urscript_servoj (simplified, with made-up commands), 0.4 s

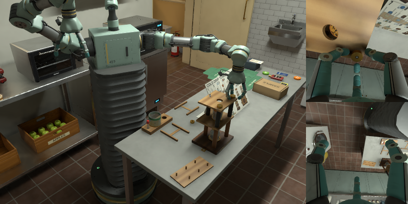R joints -29 134 68 100 -97 136 91, 363 -267 607, 0 0 -100, 0 100 0, 142, tips 0 -82 147, 71 41 147, -71 41 147. L joints 90 56 -84 60 -133 117 123, 554 515 301, 0 0 -100, -93 37 0, 45, tips 0 31 147, 26 -15 147, -26 -16 147. Torso joints 486. Base. Camera 1543 -372 1001, -80 33 -51, 38 92 -1
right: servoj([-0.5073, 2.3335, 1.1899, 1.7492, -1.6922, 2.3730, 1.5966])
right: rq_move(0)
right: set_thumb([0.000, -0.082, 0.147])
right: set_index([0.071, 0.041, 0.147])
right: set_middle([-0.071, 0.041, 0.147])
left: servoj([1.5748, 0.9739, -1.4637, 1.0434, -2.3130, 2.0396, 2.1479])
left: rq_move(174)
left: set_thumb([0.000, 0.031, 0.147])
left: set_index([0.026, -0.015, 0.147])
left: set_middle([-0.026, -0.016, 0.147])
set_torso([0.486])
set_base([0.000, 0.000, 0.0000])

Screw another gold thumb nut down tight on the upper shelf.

left: servoj([1.5737, 0.9769, -1.4643, 1.0559, -2.3115, 2.0421, 2.1470])
left: rq_move(205)
left: set_thumb([0.000, 0.022, 0.147])
left: set_index([0.018, -0.010, 0.147])
left: set_middle([-0.019, -0.011, 0.147])
set_base([0.000, 0.000, -0.0002])
